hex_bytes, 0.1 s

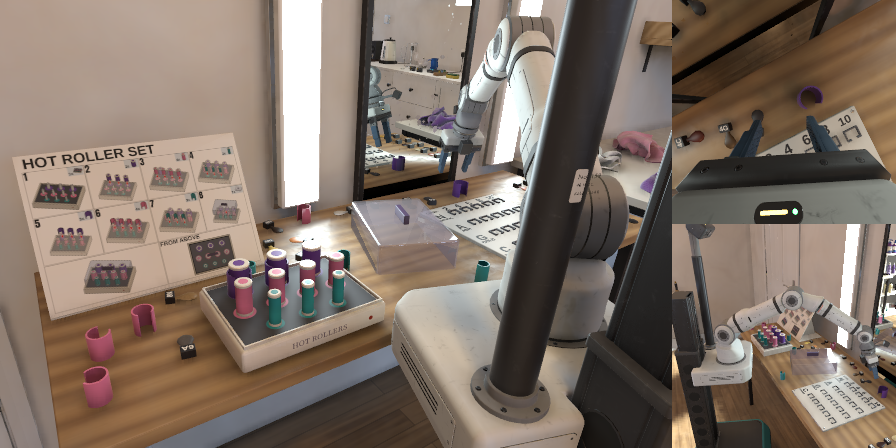R 359 427 1361, -5 95 32, 99 0 17, 63. Base. Camera 533, 1 41 91, 100 -3 0

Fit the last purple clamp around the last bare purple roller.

85C8B986A7F781280B6E0800800800
